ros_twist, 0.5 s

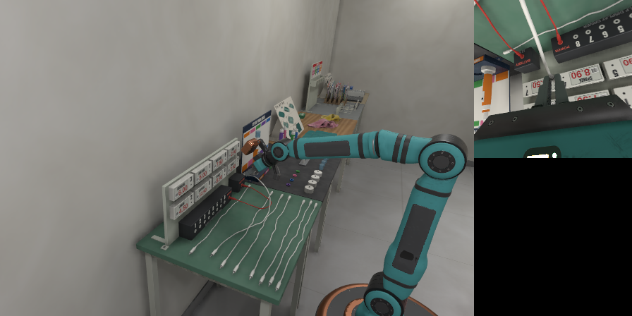R 671 -260 173, 66 -27 -70, 37 93 0, 9. Base. Camera 470 1011 795, 18 -90 -39, -97 -22 5

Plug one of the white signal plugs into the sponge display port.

twist: {linear: {x: 0.103, y: -0.021, z: -0.046}, angular: {x: -0.06, y: -0.18, z: 0.23}}
gripper: {position: 0.000}
cmd_vel: {linear: {x: 0.000, y: 0.000}, angular: {z: 0.000}}
